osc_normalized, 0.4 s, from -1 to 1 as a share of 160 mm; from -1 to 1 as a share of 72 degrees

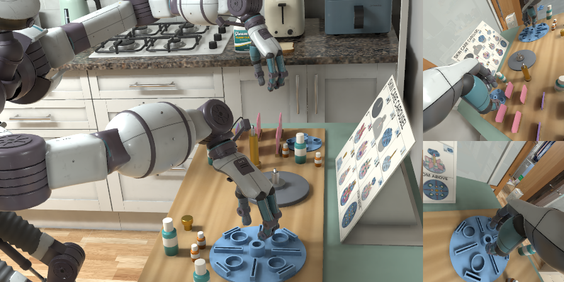R 823 -280 89, 2 -2 -100, 70 -71 2, 47, tips 22 23 153, 33 91 155, 9 91 154. L 807 301 214, 0 -1 -100, -70 72 -1, 34, tips 21 -31 153, 33 -85 154, 9 -85 154. Base. Camera 963 -1377 821, -18 89 -42, 98 16 -8

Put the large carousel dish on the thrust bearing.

[-0.003, -0.026, -0.095, -0.003, 0.002, 0.000, 0.28, -0.001, 0.030, -0.002, 0.000, -0.021, -0.003, 0.000, -0.011, -0.002, 0.000, 0.000, 0.000, 0.000, 0.000, 0.000, 0.42, 0.000, 0.000, 0.000, 0.000, 0.000, 0.000, 0.000, 0.000, 0.000, 0.000, 0.000, 0.000]
